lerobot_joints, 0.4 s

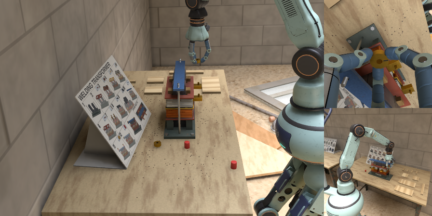R joints 42 15 104 6 56 -156, 344 -301 210, 1 0 -100, -36 93 0, 21, tips 0 -17 146, 17 10 146, -15 9 146. Torso joints 289. Base. Camera 655 1386 802, -8 -90 -43, -99 11 -4
{"j1.pos": 41.5, "j2.pos": 14.8, "j3.pos": 104.0, "j4.pos": 5.9, "j5.pos": 55.7, "j6.pos": -155.7, "grip.pos": 15, "thumb_x.pos": 0.0, "thumb_y.pos": -17.4, "thumb_z.pos": 145.9, "index_x.pos": 17.4, "index_y.pos": 9.8, "index_z.pos": 145.9, "middle_x.pos": -15.5, "middle_y.pos": 9.0, "middle_z.pos": 145.8, "t1.pos": 288.6, "forward.pos": 0.0, "left.pos": 0.0, "turn_left.pos": 0.0}

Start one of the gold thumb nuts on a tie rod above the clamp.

{"j1.pos": 37.5, "j2.pos": 19.0, "j3.pos": 88.1, "j4.pos": 4.8, "j5.pos": 67.1, "j6.pos": -164.0, "grip.pos": 4, "thumb_x.pos": 0.0, "thumb_y.pos": -6.0, "thumb_z.pos": 140.8, "index_x.pos": 1.9, "index_y.pos": 0.2, "index_z.pos": 137.8, "middle_x.pos": -0.2, "middle_y.pos": 1.0, "middle_z.pos": 137.7, "t1.pos": 288.6, "forward.pos": 0.0, "left.pos": 0.0, "turn_left.pos": 0.0}
